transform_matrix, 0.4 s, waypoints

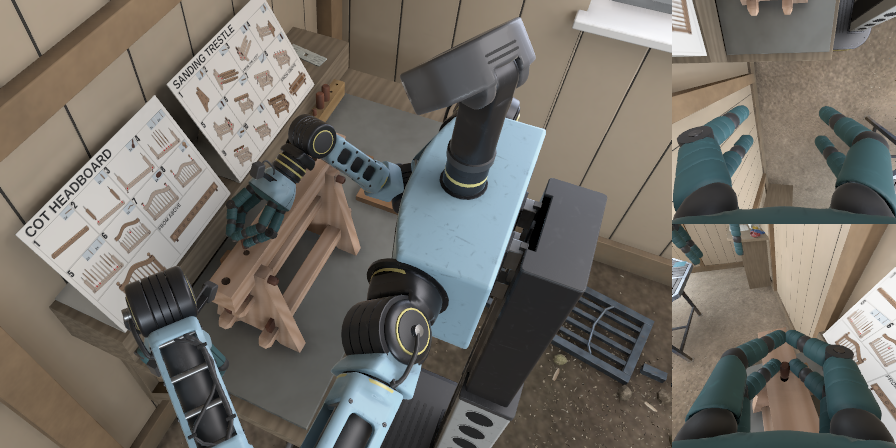R 401 100 365, 26 84 -47, 96 -29 1, 0, tips 19 -5 130, 19 8 131, -19 13 131, -19 -11 131. L 334 361 394, 10 -1 -99, -99 3 -10, 72, tips 19 44 131, 19 -44 131, -19 -44 131, -19 44 131. Base. Camera -14 578 1201, 26 -55 -80, -91 -42 0
right matrix: 0.131 0.958 0.257 0.401 0.456 -0.288 0.842 0.100 0.880 0.007 -0.474 0.365; gripper: 0.000; thumb: 0.019 -0.005 0.130; index: 0.019 0.008 0.131; middle: -0.019 0.013 0.131; ring: -0.019 -0.011 0.131
left matrix: -0.035 -0.994 0.100 0.334 -0.999 0.034 -0.010 0.361 0.006 -0.101 -0.995 0.394; gripper: 0.072; thumb: 0.019 0.044 0.131; index: 0.019 -0.044 0.131; middle: -0.019 -0.044 0.131; ring: -0.019 0.044 0.131
base: 0.000 0.000 0.000

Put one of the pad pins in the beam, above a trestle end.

right matrix: 0.131 0.958 0.257 0.401 0.456 -0.288 0.842 0.100 0.880 0.006 -0.474 0.355; thumb: 0.019 -0.003 0.130; index: 0.019 0.005 0.129; middle: -0.019 0.007 0.129; ring: -0.019 -0.006 0.129
left matrix: -0.027 -0.994 0.108 0.333 -1.000 0.028 0.000 0.360 -0.003 -0.108 -0.994 0.394; gripper: 0.073; index: 0.019 -0.045 0.131; ring: -0.019 0.045 0.130
